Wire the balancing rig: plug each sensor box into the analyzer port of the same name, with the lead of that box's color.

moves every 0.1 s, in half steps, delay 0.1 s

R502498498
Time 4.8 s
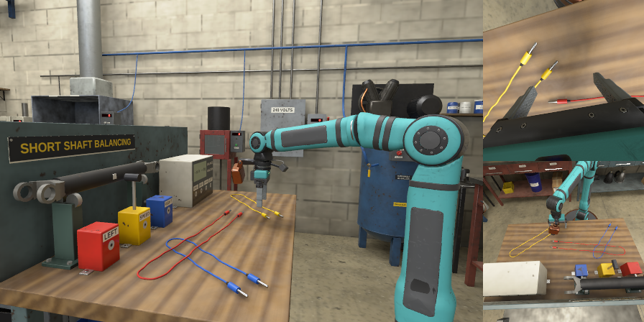C506 R521571518500600500479500402110

R494494501502502500500
R483490505504508503497
R474486509509514506500
R473486511513520507491
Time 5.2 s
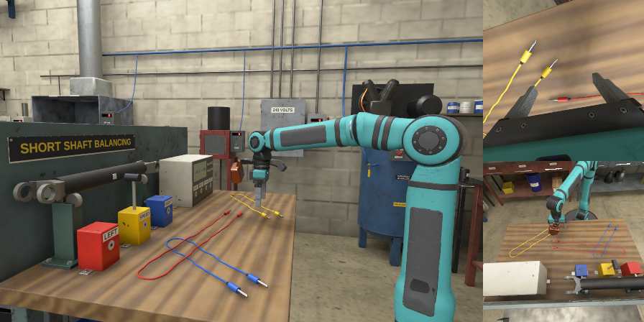C506 R519570519499600501476501403107

R475488512517526509500
R475488512520532510492
R475490512522536512500
R473490511524538513491
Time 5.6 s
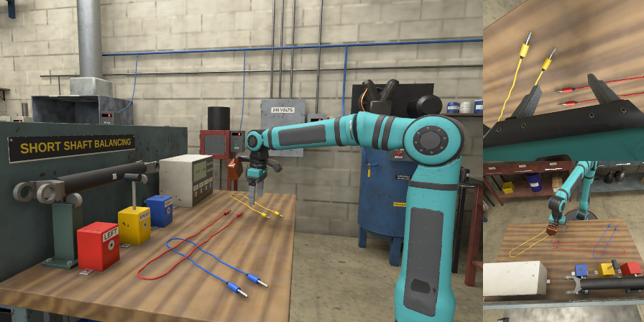C506 R514568521495599511461509408090

R473492511524538513500
R473492511524538513492
R473494511524538513500
R475494512524538513491
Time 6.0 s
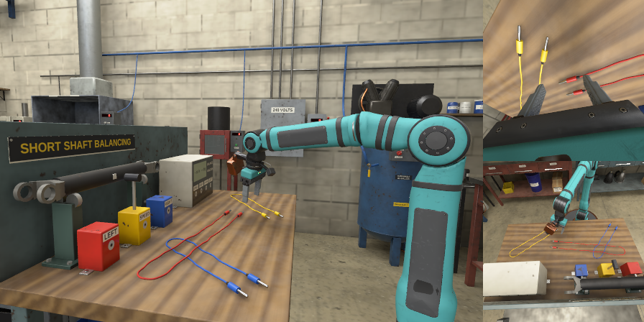C506 R510568523493596526441517421073

R475494512524538513500
R475494512524538513492
R475496512524536513500
R475498512524536513492
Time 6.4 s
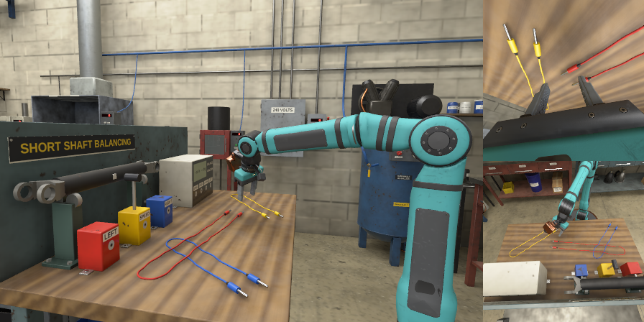C506 R505567525494591541423522440056

R475498512524538513500
R475498512524538513491
R476500510524538513500
R476500510524538513492
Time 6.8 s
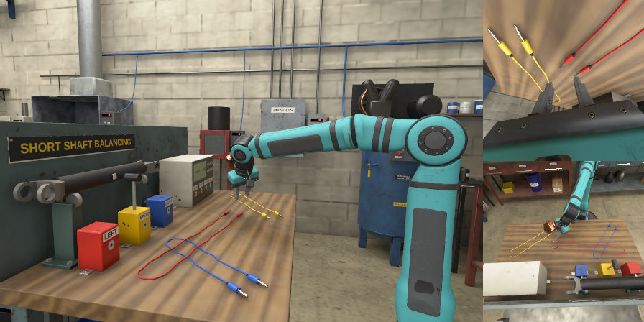C506 R501567528498584554411522461039

R476502510524538513500
R476502510524538513500
R476504510524538513500
R478504508524538513500
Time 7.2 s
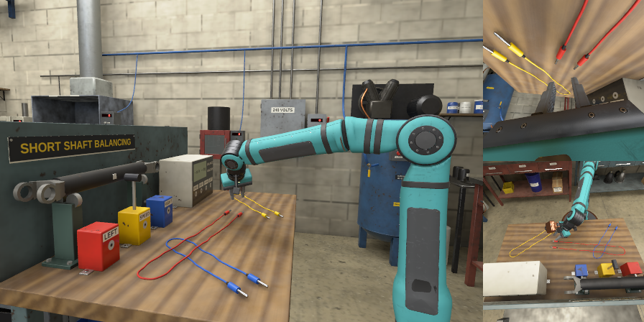C506 R496568530505576565403519485031

R478506508522538512500
R478508508522538512497
R478508508522538512497
R478510506522538512500
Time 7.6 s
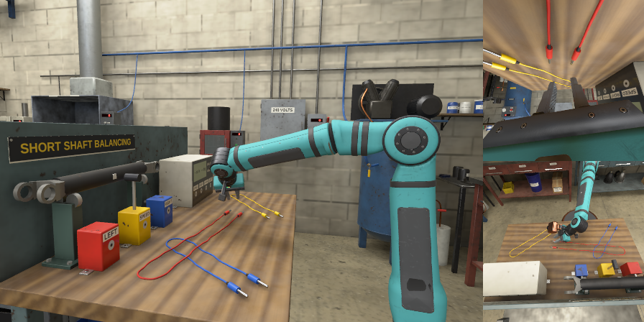C506 R492569531515568572401512510028

R480510506522536510500
R480512506520532510500
R480514508517526507500
R478518508511518506500
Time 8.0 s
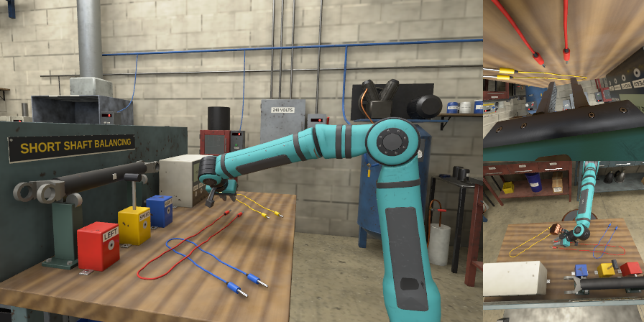C506 R489572533526560576405503531028

R482516507506512503500
hold
R498500500502502500500
hold
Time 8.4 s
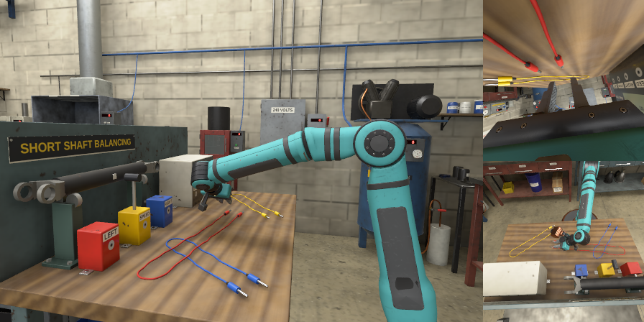C506 R486574534530558576407500537028

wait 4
R502496498
hold
hold
R503496496
hold
hold
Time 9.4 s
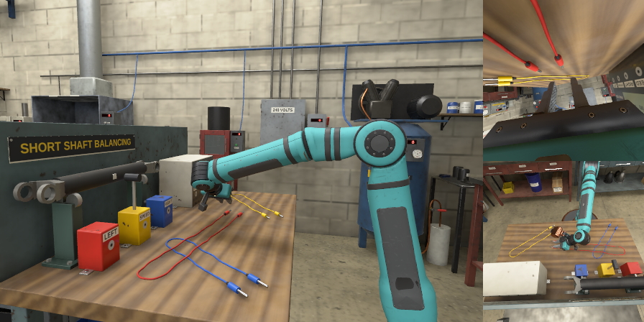C506 R486574534530557576407500537028

hold
R502514502
R501532504
R501548504
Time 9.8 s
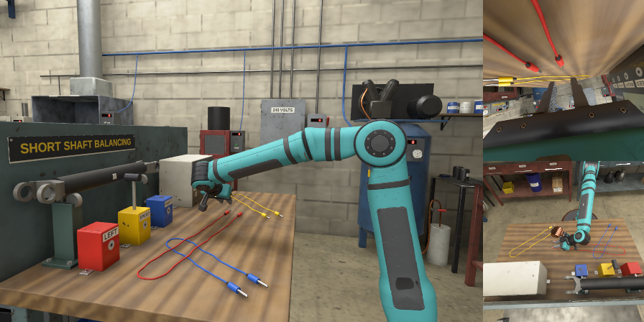C506 R486575534530557576407500537028

R502552502500498500500
R502544500
R502534500
R502520498
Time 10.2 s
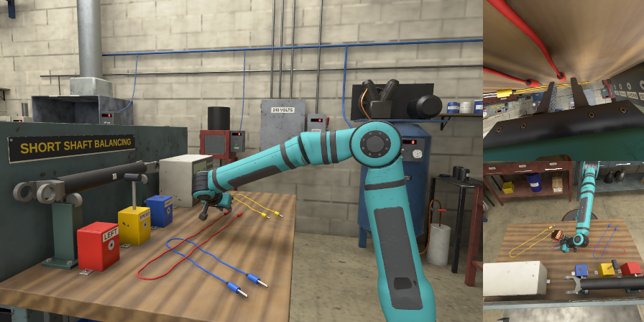C506 R486584535530557576407500536028

hold
hold
R502496498500500500472
hold
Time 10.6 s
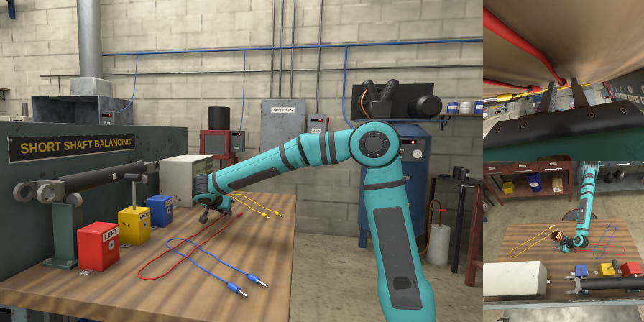C506 R486586535530557576407500536028

hold
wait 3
R502480502
R502462509500498500500
R502448523500488500500
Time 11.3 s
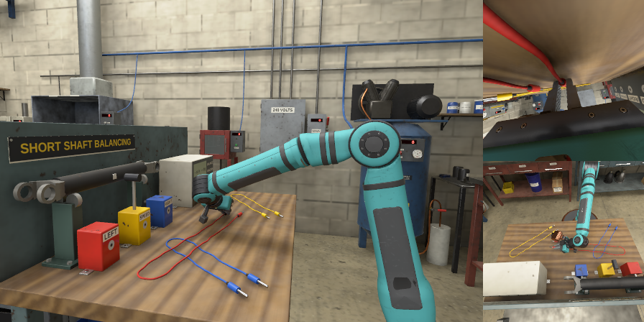C506 R486585535530557576407500536012

R501444535500478500500
R503450549500466500500
R503456560502460500500
R503462568502454500500
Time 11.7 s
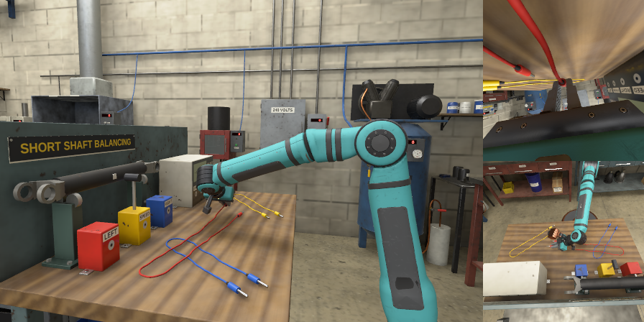C506 R486577540522558579404501527012

R503466570502452502500
R503472572500452502500
R503474572502452502500
R502478574502452500500
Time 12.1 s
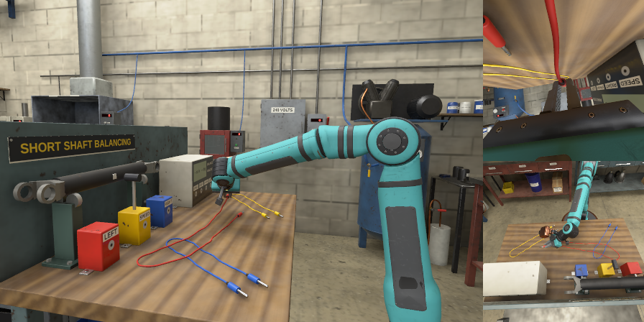C506 R486571552500558582400500500012

R502482576502452500500
R502484576500452502500
R502484574500452502500
R503484570500454502500
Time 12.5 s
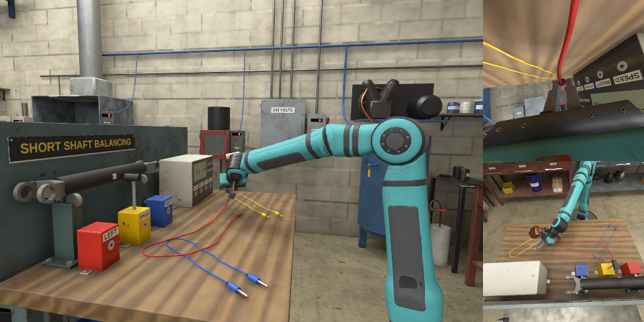C506 R486569565478558578404501473012

R504486566502458502500
R502486562502462502500
R501488557502464500500
R502488555502466500500
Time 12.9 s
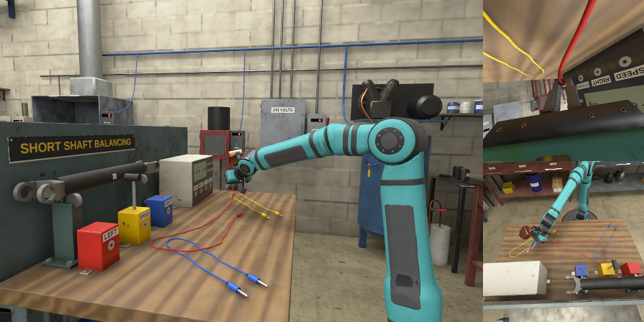C506 R486567576459558570414500449012

R502490553502466500500
R500490553502466502500
R500492553502466500500
R497492558502462500500
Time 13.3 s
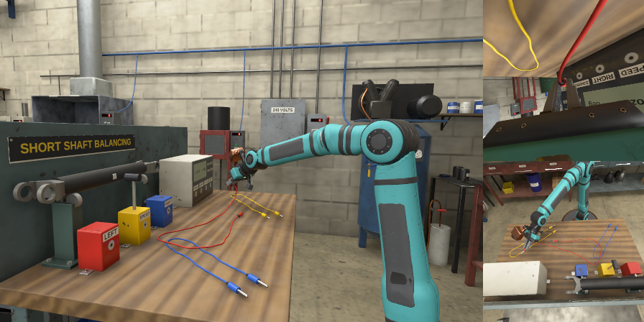C506 R487566586446558561425500433012

R496490564500458500500
R493490570500454502500
R490490573502452502500
R488490571502452502500
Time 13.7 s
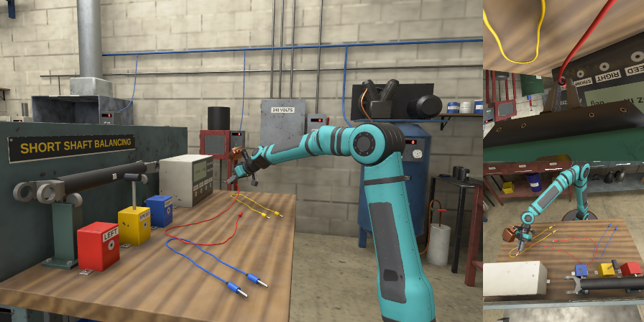C506 R486565597434559547443500418012

R485492568502454502500
R480496561500458502500
R475498554500464502500
R472500541500472502500
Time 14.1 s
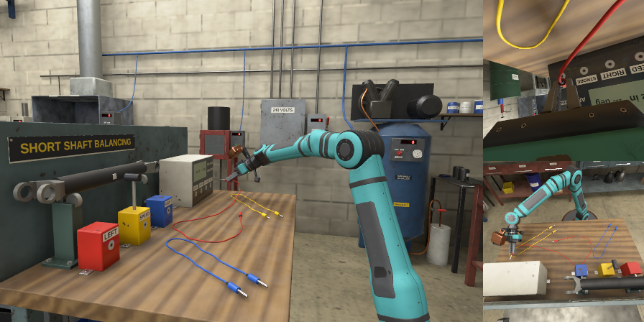C506 R483565609423558527466500406012

R468500530500482502500
R476500518502490500500
hold
hold
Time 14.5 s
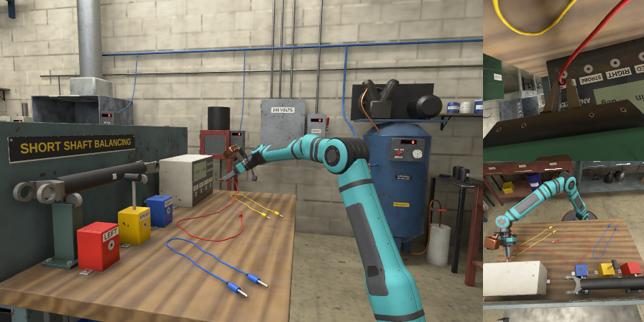C506 R478565616420557517479500402012

hold
hold
R498508500
R496518499
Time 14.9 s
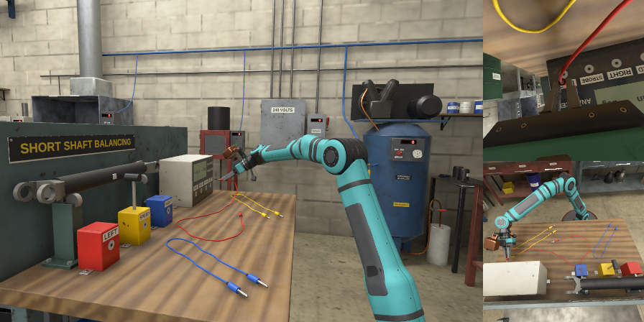C506 R477566616420557517480500402012

R491530502
R489534504
R487532504
R485524503
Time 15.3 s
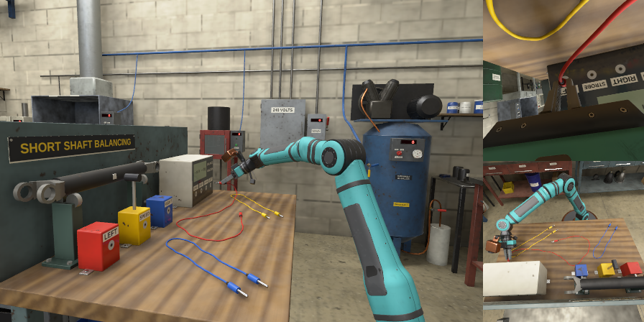C506 R476571617420558517480500402012

R484512501
R482504501
R477498502
R475496503
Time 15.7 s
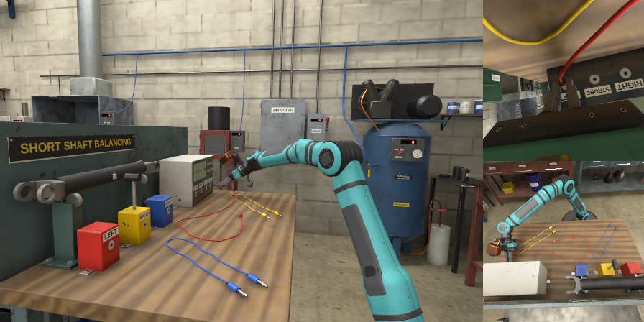C506 R473574618420558517480500402012

R468496506500500502500
R464498507
R460498507
R462498505502498502500
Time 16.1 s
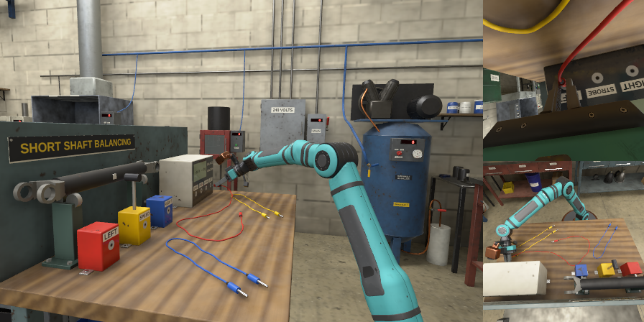C506 R467574619420557517480500402012

R469498504
R475498503
R481500503
R487500502
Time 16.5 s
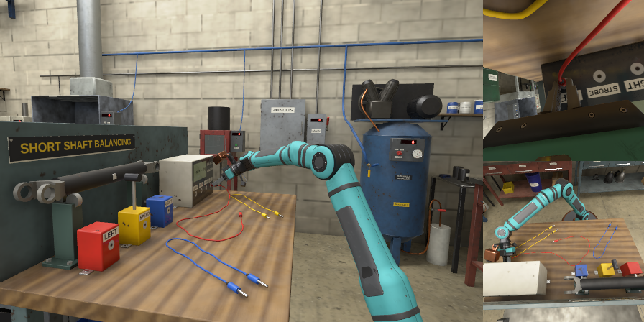C506 R464574620419557516480500402012

R496498499500502502500
R503498496500500500500
R507498497500500500500
R507498495
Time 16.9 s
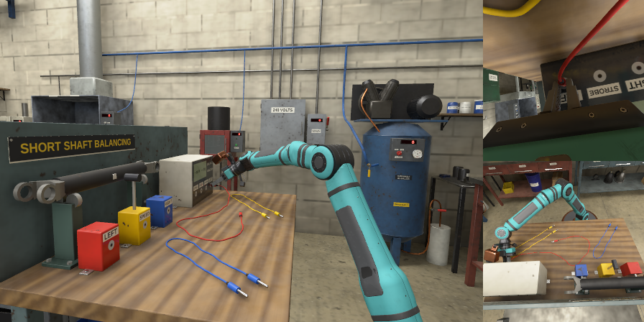C506 R463574620419557516480500402012

R507498495
hold
hold
R503496496500500500500
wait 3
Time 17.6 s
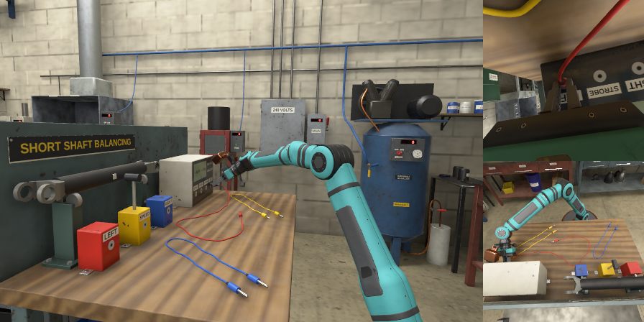C506 R463574620419557517480500402012

R502496498
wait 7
R500496498500500500517
hold
hold
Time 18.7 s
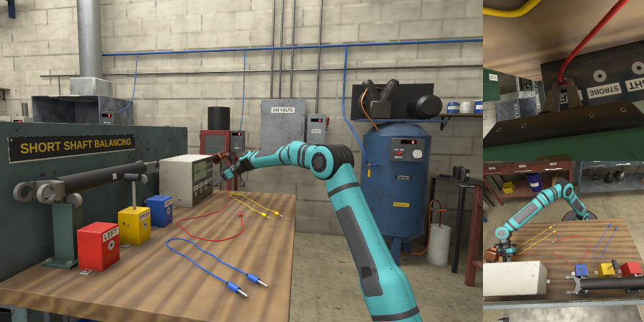C506 R463574620419557517480500402025

hold
R503494496
R513482494
R527468489
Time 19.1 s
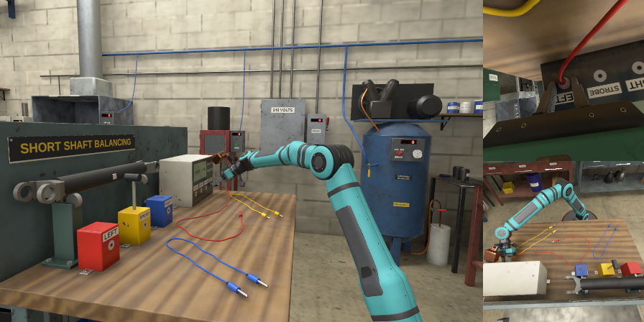C506 R463574620419557517480500402029

R541456475500504498500
R551452459500510498500
R554458439500522498500
R555464425498532500500
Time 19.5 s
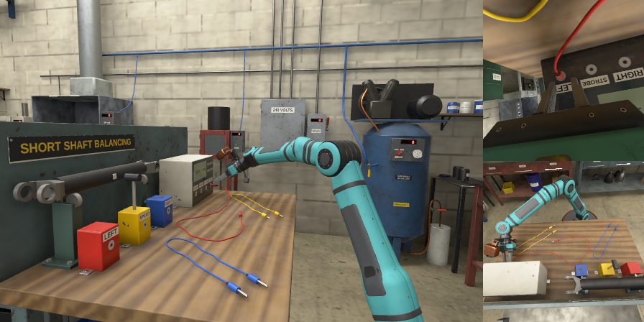C506 R470567616420557519477500403029

R551474412498540500500
R547482405498544498500
R544486400498544498500
R540488398498544498500
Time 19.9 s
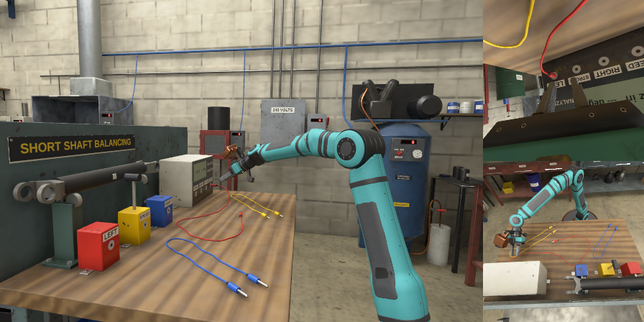C506 R478563601427558536455499411029

R538492397498544498500
R536494397500544498500
R533496402500542498500
R529496410500540500500
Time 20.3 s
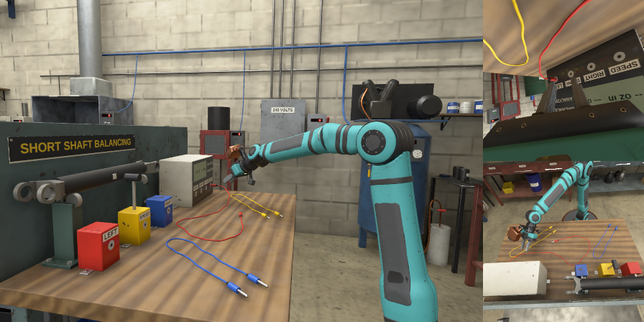C506 R484563584439559553434499425029

R527500413498538500500
R527504413498538498500
R527506412498538498500
R528508408498540498500
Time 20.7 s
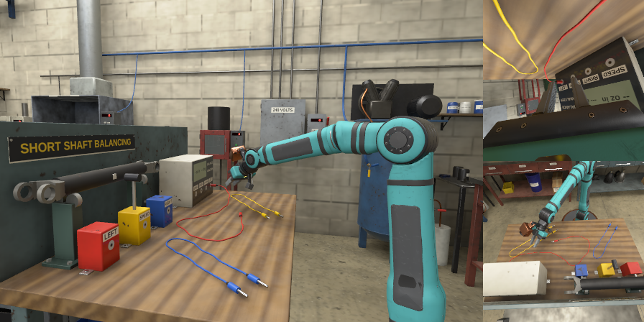C506 R489564569453560565419499442029

R531510404498542498500
R531514400498544498500
R532518398500546500500
R529522400500546500500
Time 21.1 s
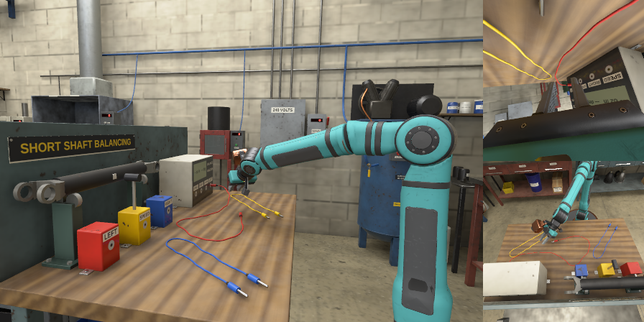C506 R493566553470561573407499463029

R529526404500544500500
R525526413498540498500
R523528421498534498500
R519524434498526498500
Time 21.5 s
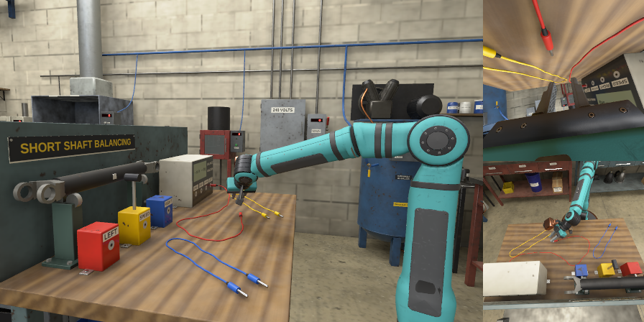C506 R498571537489561579401499487029

R516522448498516500500
R512514468
R507506483498504500500
hold
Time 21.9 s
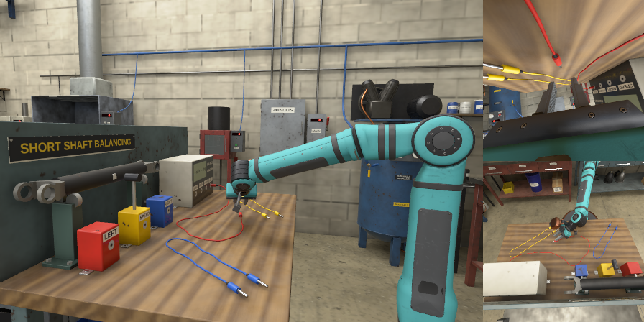C506 R500574529497561579400500496029

hold
hold
hold
R504514501
R504532501
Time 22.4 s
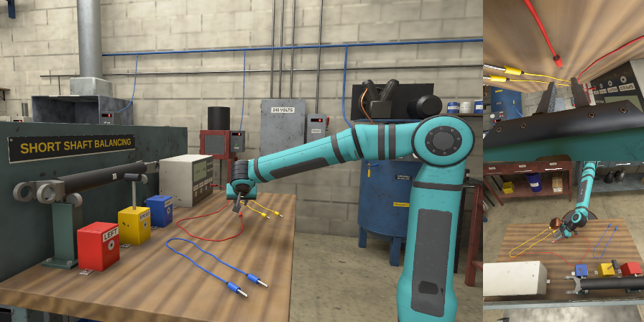C506 R500574529497562579400500497029

R504548501
R504550499500498500500
R504542499
R504532499
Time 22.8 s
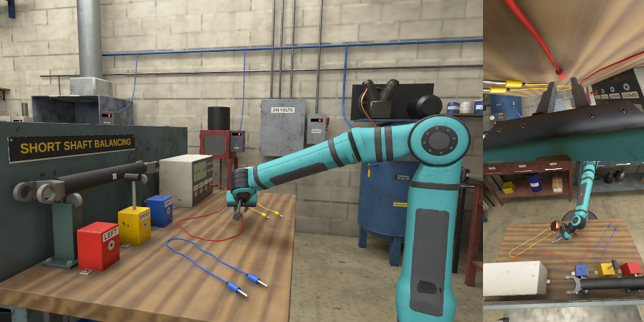C506 R500582529497562579400500496029

R502518498
hold
hold
R500498498500500500471
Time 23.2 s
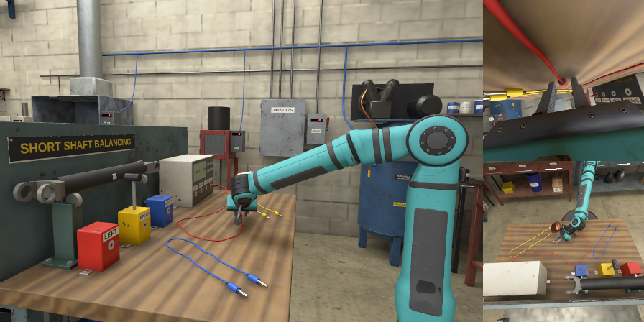C506 R501586529497562579400500496029

hold
hold
hold
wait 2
R500480492
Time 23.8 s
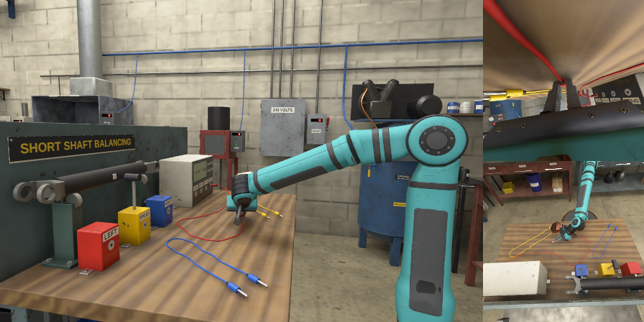C506 R500586529497562579400500496012

R495460483500498500500
R485444461500490500500
R473440438500482500500
R460444411500470500500
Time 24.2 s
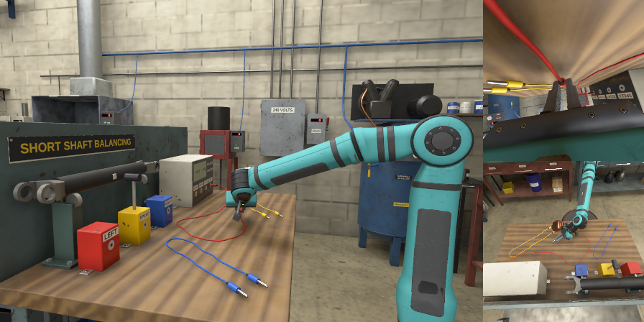C506 R499580525495562578400500493012

R451452393500464500500
R448458380500458502500
R444466375500458502500
R443472373500456502500
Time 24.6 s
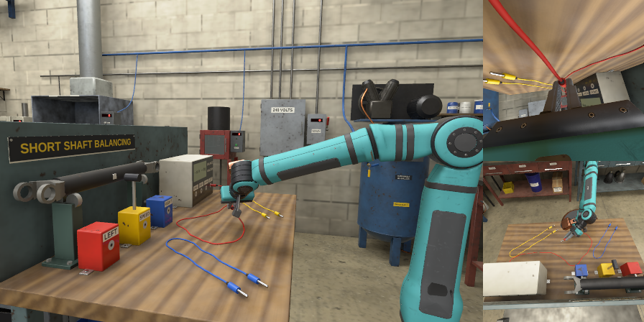C506 R490572508479561576404501473012

R441478371498456502500
R442480369498456502500
R442482369498456502500
R442484369500456500500
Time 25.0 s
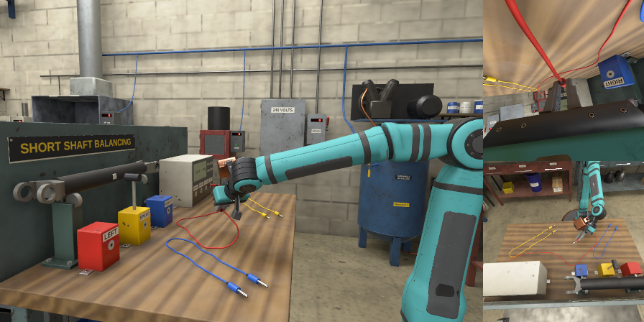C506 R481568486461562568413500450012

R440486368500456500500
R438488368500456500500
R437488370498454502500
R435490370498454502500
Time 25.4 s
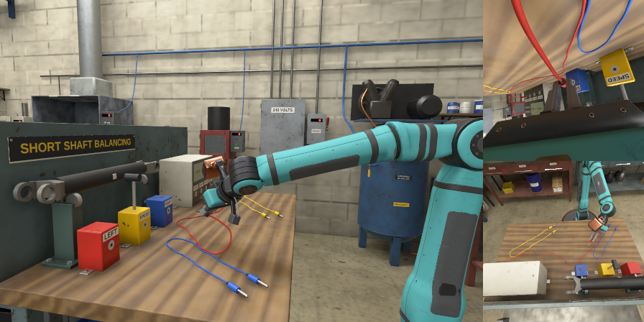C506 R470566464445562557428501430012

R435490370498454502500
R433492371498456502500
R429492372498456502500
R424494377498456502500
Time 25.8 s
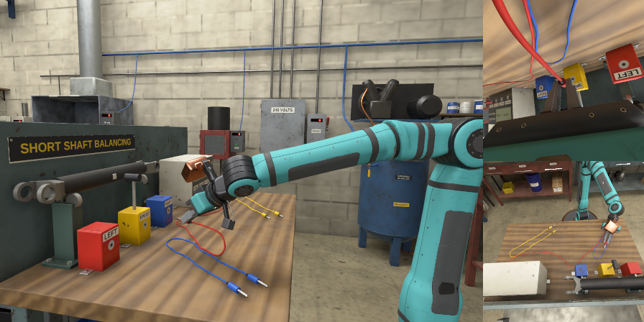C506 R459565443433562541449500414012

R421496383500456500500
R422498397500460500500
R424500418500466502500
R431502444498476502500
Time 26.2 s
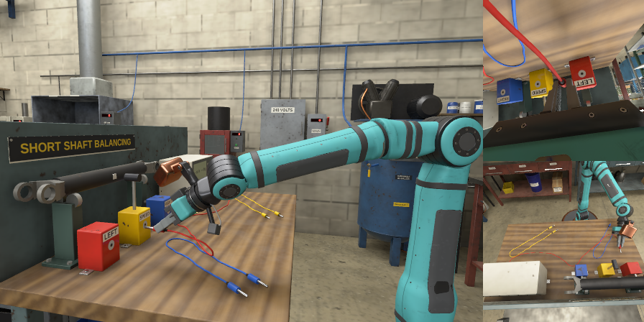C506 R446564424425562524470501404012

R443504469498484502500
R464502487
R482500497
hold
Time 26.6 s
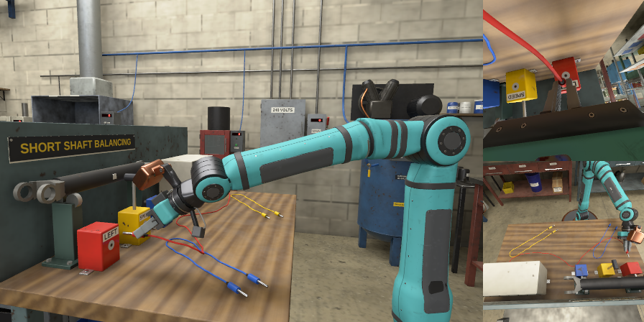C506 R437565418423562516479500402012

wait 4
R502498502
hold
hold
hold
R500508500
